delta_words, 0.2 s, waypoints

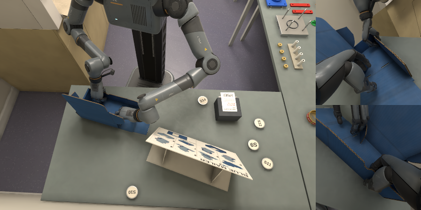R -325 1002 508, 3 98 18, -15 18 -97, 0, tips 17 38 123, 24 52 123, 6 51 123, -13 49 121. L -182 980 377, -22 97 6, 94 23 -26, 48, tips 17 -15 124, 26 -79 125, 6 -79 124, -15 -78 121. Base. Camera 1020, -1 91 41, 100 1 0

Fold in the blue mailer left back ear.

R left 1 down 8 away 2 tipaway 1 open 1t503527487i499489495m500494497r500500500 L left 29 up 1 away 5 tipnear 7 tipright 4 open 1t500500500i500500500m500500500r500498500 B500500500
